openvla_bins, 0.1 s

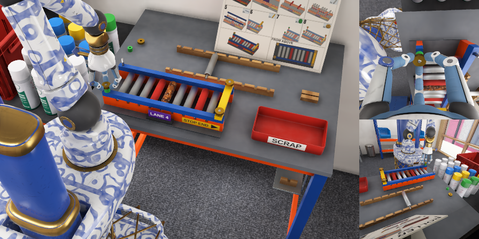R -249 -119 1408, 1 67 75, 76 -49 43, 24, tips 0 -20 146, 17 11 146, -17 10 145. Base. Camera 1077, -1 -66 -75

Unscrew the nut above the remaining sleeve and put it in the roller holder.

128 128 128 128 99 96 16 128 128 128 127 127 127 128 128 128 128 128 128
